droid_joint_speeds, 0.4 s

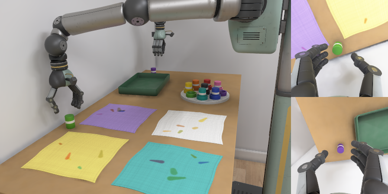R joints 111 37 -129 66 -72 25 28, 638 -389 160, 0 -1 -100, 0 100 -1, 61, tips 0 -40 145, 23 39 147, 0 38 147, -23 38 147. L joints 92 27 -134 23 -73 41 -21, 664 489 94, -1 -2 -100, 38 93 -2, 61, tips 0 41 145, 23 -39 146, 0 -38 147, -23 -38 147. Torso joints 749. Base. Camera -30 1188 443, 42 -84 -33, -90 -44 -4

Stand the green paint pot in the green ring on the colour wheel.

[0.00, 0.00, 0.00, 0.00, 0.00, 0.00, 0.00, 0.51, 0.000, 0.000, 0.000, 0.000, 0.000, 0.000, 0.000, 0.000, 0.000, 0.000, 0.000, 0.000, -0.02, -0.05, -0.12, -0.06, 0.05, 0.13, 0.10, 0.51, 0.000, 0.000, 0.000, 0.000, 0.000, 0.000, 0.000, 0.000, 0.000, 0.000, 0.000, 0.000, 0.000, 0.000, 0.000, 0.000]
